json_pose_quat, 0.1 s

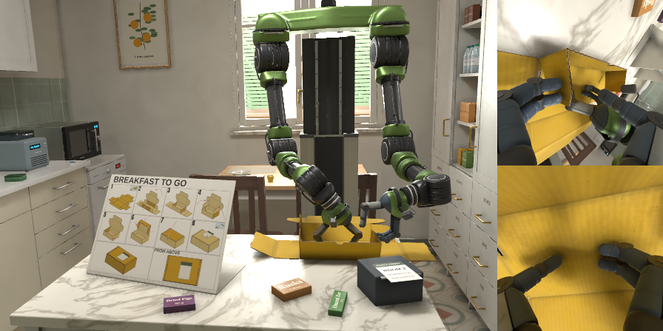R 520 16 863, 1 3 -100, -6 -100 -3, 48, tips 0 -33 130, 12 32 130, -12 32 130. L 574 103 941, 9 -65 -75, 27 -71 65, 48, tips 0 33 130, 12 -32 131, -12 -32 130. Base. Camera 1841 -29 1381, -97 -17 -18, -16 99 -4
{"right": {"position": [0.520, 0.016, 0.863], "rotation": [0.013, -0.999, 0.030, -0.002], "gripper": 0.048, "thumb": [0.000, -0.033, 0.130], "index": [0.012, 0.032, 0.130], "middle": [-0.012, 0.032, 0.130]}, "left": {"position": [0.574, 0.103, 0.941], "rotation": [0.351, 0.925, 0.143, -0.004], "gripper": 0.048, "thumb": [0.000, 0.033, 0.130], "index": [0.012, -0.032, 0.131], "middle": [-0.012, -0.032, 0.130]}, "base": [0.000, 0.000, 0.000]}

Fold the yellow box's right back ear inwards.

{"right": {"position": [0.518, 0.016, 0.851], "rotation": [0.018, -0.999, 0.029, 0.001], "gripper": 0.052, "thumb": [0.000, -0.034, 0.130], "index": [0.012, 0.034, 0.133], "middle": [-0.012, 0.034, 0.134]}, "left": {"position": [0.579, 0.125, 0.940], "rotation": [0.363, 0.926, 0.103, 0.002], "thumb": [0.000, 0.034, 0.129]}}
